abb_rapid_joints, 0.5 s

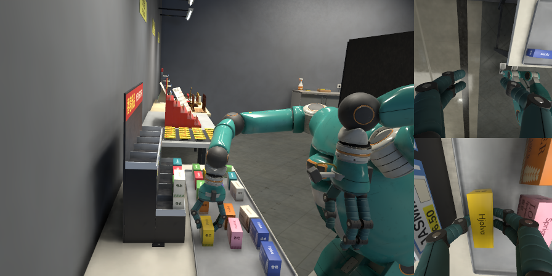R joints 101 36 -82 90 78 -77 -103, 507 -7 774, 8 1 -100, -100 -1 -8, 33, tips 0 -26 146, 12 24 147, -12 24 147. L joints 72 136 -51 128 -59 76 -72, 302 437 992, 0 0 -100, 1 -100 0, 62, tips 0 40 145, 12 -39 146, -12 -39 146. Torso joints 411. Base. Camera 638 997 1293, -11 -97 -21, -99 10 6
T_ROB_R: MoveAbsJ [101.0,35.5,-81.9,90.0,78.5,-77.3,-102.6], vmax, fine, tool0;
T_ROB_R: g_MoveTo 33.1;
T_ROB_R: Set_thumb [0.0,-25.9,146.4];
T_ROB_R: Set_index [11.5,24.1,147.3];
T_ROB_R: Set_middle [-11.5,24.5,147.2];
T_ROB_L: MoveAbsJ [72.0,136.0,-50.9,127.8,-58.7,75.8,-71.8], vmax, fine, tool0;
T_ROB_L: g_MoveTo 62.1;
T_ROB_L: Set_thumb [0.0,40.3,145.4];
T_ROB_L: Set_index [11.5,-38.9,146.2];
T_ROB_L: Set_middle [-11.5,-38.9,146.2];
Set_torso [410.8];
Set_base [0.0,0.0,0.0];

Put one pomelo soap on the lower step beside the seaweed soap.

T_ROB_R: MoveAbsJ [103.7,38.4,-80.2,93.1,81.4,-80.2,-99.5], vmax, fine, tool0;
T_ROB_R: g_MoveTo 17.0;
T_ROB_R: Set_thumb [0.0,-14.3,142.9];
T_ROB_R: Set_index [11.5,15.7,145.1];
T_ROB_R: Set_middle [-11.5,17.0,145.0];
T_ROB_L: MoveAbsJ [72.1,136.2,-50.8,127.8,-58.6,75.9,-71.8], vmax, fine, tool0;
T_ROB_L: g_MoveTo 61.7;
T_ROB_L: Set_thumb [0.0,39.7,146.0];
T_ROB_L: Set_index [11.5,-38.3,145.9];
T_ROB_L: Set_middle [-11.5,-38.3,145.9];
Set_base [0.0,-0.1,0.0];
